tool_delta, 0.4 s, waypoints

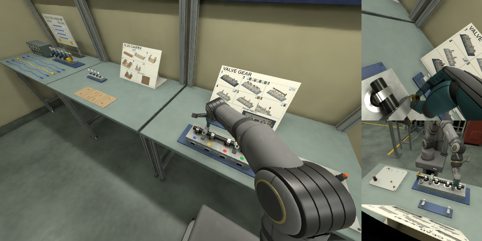R 142 489 459, -2 100 -2, 29 3 96, 2, tips 13 29 104, 13 50 105, 6 37 54. Base. Camera 596, 0 71 71, 100 0 0

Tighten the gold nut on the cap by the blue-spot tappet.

R500501499497500618499t500512496i502487495m500501499 B500500500
